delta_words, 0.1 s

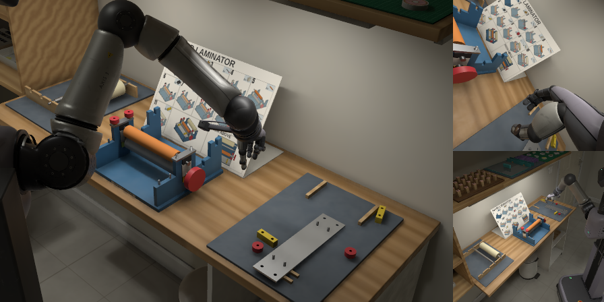R 70 737 1118, 0 100 -1, 41 1 91, 38, tips 13 14 104, 20 65 105, 5 64 105, -8 33 56. Base. Camera 1779, 1 54 84, 100 -2 0

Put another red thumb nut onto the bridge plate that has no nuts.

R right 64 down 14 near 37 cw 7 open 1t500500500i500500500m500500500r500500500 B500500500
